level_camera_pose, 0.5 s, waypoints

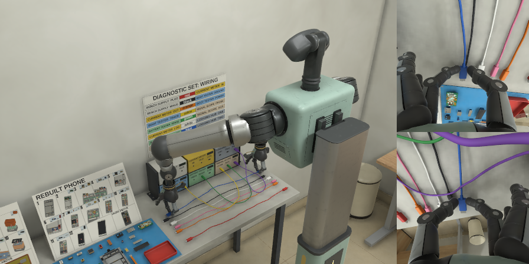R 301 1260 1733, 0 100 2, -43 -1 90, 11, tips 0 -17 144, 23 88 140, 0 12 146, -23 88 140. L -167 1258 1408, -2 100 1, 61 2 -79, 11, tips 0 17 145, 23 -88 140, 0 -12 146, -23 -87 141. Base. Camera 1299, -1 50 86, 100 3 0
R575815683500600502457499590011t500500500i500500500m500500500r500500500 L458815602498600501561502421011t500500500i500500500m500500500r500500500 B500500500

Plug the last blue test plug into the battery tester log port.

R578815677500600501441499581000t500506498i500489505m500492497r500495502 L463816592498600501559502419000t500493498i500506503m500509496r500505502
